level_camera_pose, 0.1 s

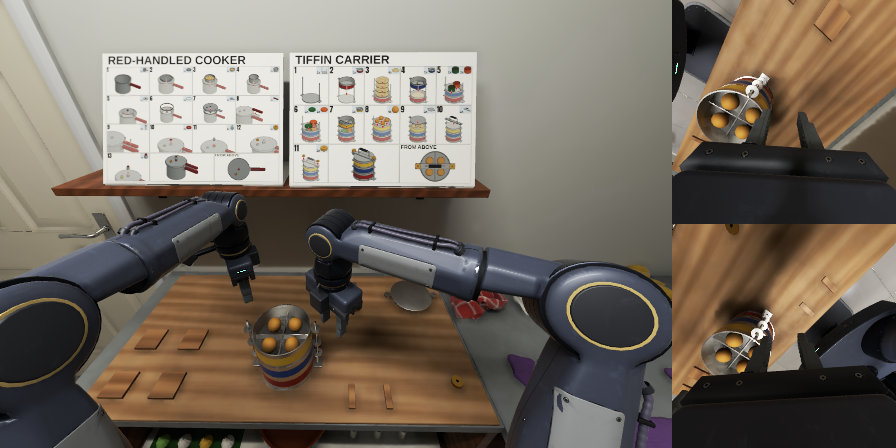R -7 441 330, 0 100 0, 70 0 -71, 38. L -220 440 419, 0 100 0, -50 0 87, 38. Base. Head 0 31. Camera 653, 0 51 86, 100 0 0
R498610332500600500570500429038 L445610355500600500450500587038 B500500500 E500500

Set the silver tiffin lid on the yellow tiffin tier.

R499610332 B500477500 E499501
